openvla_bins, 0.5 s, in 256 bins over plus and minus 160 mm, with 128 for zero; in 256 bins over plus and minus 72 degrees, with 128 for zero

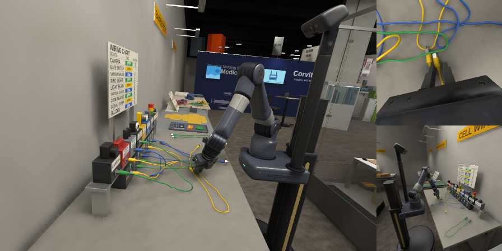R 49 226 948, -34 70 63, 84 -7 53, 21. Base. Camera 474, 9 -96 -26

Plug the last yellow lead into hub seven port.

124 126 134 128 128 128 50 128 128 128
